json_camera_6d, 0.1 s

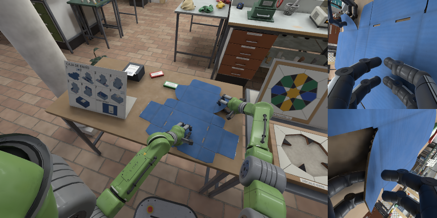R 345 -37 859, -35 -20 91, -65 -65 -40, 17, tips 18 -27 130, 18 6 131, -18 6 131, -18 -27 131. L 121 114 751, 57 -9 82, -15 96 22, 3, tips 18 9 146, 18 -9 147, -18 -10 147, -18 9 147. Base. Camera 689, 0 -62 -78
{"right": {"position": [0.345, -0.037, 0.859], "rotation": [-0.673, 0.734, -0.097, -0.650, -0.648, -0.397], "gripper": 0.017, "thumb": [0.018, -0.027, 0.130], "index": [0.018, 0.006, 0.131], "middle": [-0.018, 0.006, 0.131], "ring": [-0.018, -0.027, 0.131]}, "left": {"position": [0.121, 0.114, 0.751], "rotation": [0.810, 0.248, -0.531, -0.154, 0.964, 0.216], "gripper": 0.003, "thumb": [0.018, 0.009, 0.146], "index": [0.018, -0.009, 0.147], "middle": [-0.018, -0.010, 0.147], "ring": [-0.018, 0.009, 0.147]}, "base": [0.000, 0.000, 0.000]}

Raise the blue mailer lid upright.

{"right": {"position": [0.345, -0.036, 0.862], "rotation": [-0.675, 0.732, -0.099, -0.646, -0.650, -0.401], "gripper": 0.006, "thumb": [0.018, -0.017, 0.129], "index": [0.018, 0.001, 0.128], "middle": [-0.018, 0.001, 0.128], "ring": [-0.018, -0.019, 0.128]}, "left": {"position": [0.120, 0.129, 0.764], "rotation": [0.809, 0.238, -0.537, -0.151, 0.968, 0.202], "gripper": 0.003, "thumb": [0.018, 0.009, 0.147], "index": [0.018, -0.009, 0.147], "middle": [-0.018, -0.009, 0.147], "ring": [-0.018, 0.049, 0.151]}, "base": [0.000, 0.000, 0.000]}
